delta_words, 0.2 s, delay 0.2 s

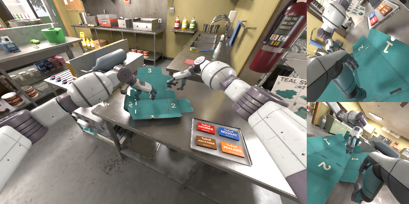R 158 496 705, -27 96 -1, -96 -27 -2, 25, tips 24 26 134, 25 90 135, 9 54 92. L -56 498 596, -2 96 27, -99 2 -14, 82, tips 21 -7 153, 30 -110 155, 6 -109 155. Base. Head 0 42. Camera 549, 0 67 74, 100 0 0

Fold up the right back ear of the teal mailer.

R down 16 away 2 tipaway 1 cw 2 tipright 1 close 1t500501500i500500500m500500501 L left 2 down 40 away 5 tipaway 0 open 1t500500500i500500500m500500500 B500500500
